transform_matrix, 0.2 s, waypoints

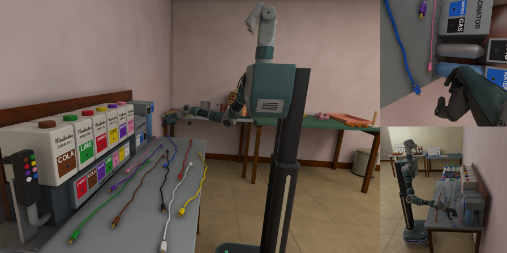R 604 -546 910, 46 -56 -68, 76 65 -2, 16, tips 17 25 106, 17 69 108, 7 43 74, -10 40 66, -21 39 60. Base. Camera 260 977 1290, 11 -97 -23, -99 -12 3
matrix: -0.459 0.759 0.462 0.604 0.509 0.651 -0.563 -0.546 -0.728 -0.023 -0.685 0.910; gripper: 0.016; thumb: 0.017 0.025 0.106; index: 0.017 0.069 0.108; middle: 0.007 0.043 0.074; ring: -0.010 0.040 0.066; little: -0.021 0.039 0.060
base: 0.000 0.000 0.000

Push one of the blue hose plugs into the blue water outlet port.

matrix: -0.443 0.781 0.441 0.604 0.545 0.625 -0.559 -0.551 -0.712 -0.007 -0.702 0.889; middle: 0.007 0.044 0.073; ring: -0.010 0.040 0.065
